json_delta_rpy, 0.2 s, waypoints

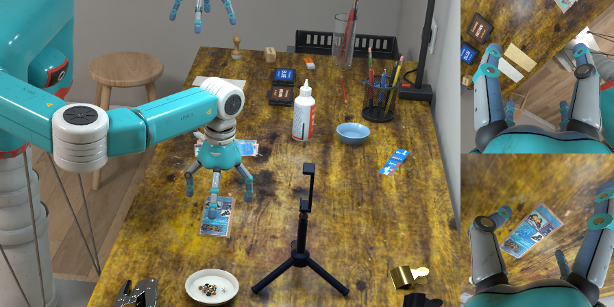R 549 -225 35, 0 -1 -100, 100 1 0, 101, tips 0 -57 123, 96 0 109, 0 57 124, -95 0 109. L 445 215 247, 0 0 -100, 0 -100 0, 126, tips 0 73 123, 73 0 123, 0 -73 123, -73 0 123. Camera 718 -1525 873, -10 86 -49, 99 13 2

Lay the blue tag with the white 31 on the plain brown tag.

{"right": {"position": {"x": -7.3, "y": -0.3, "z": 37.2}, "rotation": {"roll": 0.0, "pitch": 0.0, "yaw": -0.1}, "grip": 1.00, "thumb": {"thumb_x": 0.0, "thumb_y": -13.8, "thumb_z": 0.3}, "index": {"index_x": -0.2, "index_y": 0.0, "index_z": 0.1}, "middle": {"middle_x": 0.0, "middle_y": 14.7, "middle_z": -0.4}, "ring": {"ring_x": 0.1, "ring_y": 0.0, "ring_z": 0.1}}, "left": {"position": {"x": -0.1, "y": 0.1, "z": 0.0}, "rotation": {"roll": 0.0, "pitch": -0.1, "yaw": 0.0}}}
